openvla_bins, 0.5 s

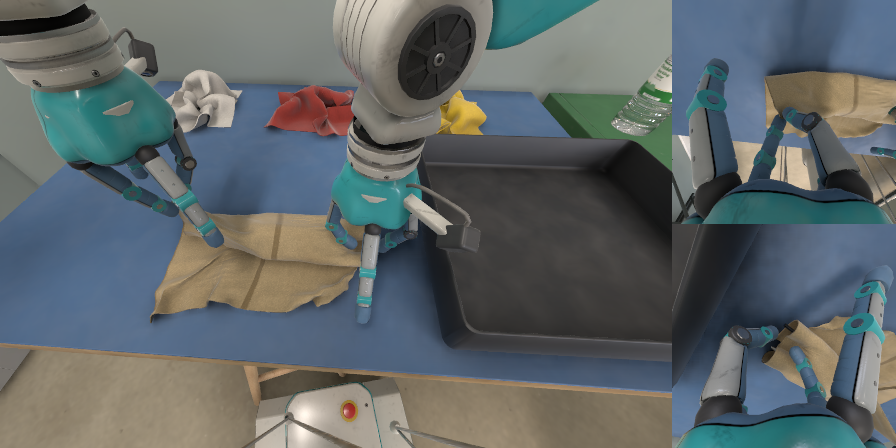R 39 23 316, 0 62 78, -99 -11 8, 23, tips 0 -18 123, 92 0 112, 0 18 124, -96 0 109. L -175 -25 273, 0 62 79, 64 -61 48, 0, tips 0 7 125, 75 0 122, 0 -5 127, -75 0 122. Base. Head -9 52. Camera 278, 0 -62 -79

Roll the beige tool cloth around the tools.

128 128 128 128 128 128 25 128 132 128 128 128 128 128 120 126 128 128 128 128 128 128 128 128 128 0 128 128 128 128 128 128 128 128 128 128 128 128 128 128 128 128 128
